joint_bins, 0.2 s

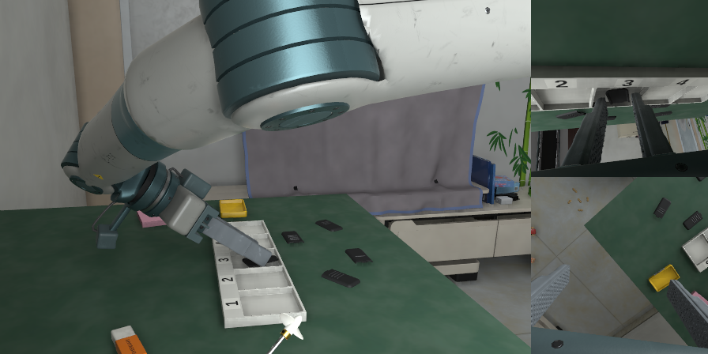R joints 107 5 -90 71 -74 97 -113, 643 53 272, 0 0 -100, 0 100 0, 128. L joints 82 62 -105 78 143 -82 -113, 525 363 24, -32 -72 -61, 91 -41 0, 32. Torso joints 602. Camera 117 867 307, 59 -77 -25, -79 -61 1

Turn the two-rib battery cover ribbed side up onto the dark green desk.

128 128 128 128 128 128 128 255 127 128 128 128 128 128 128 51 128
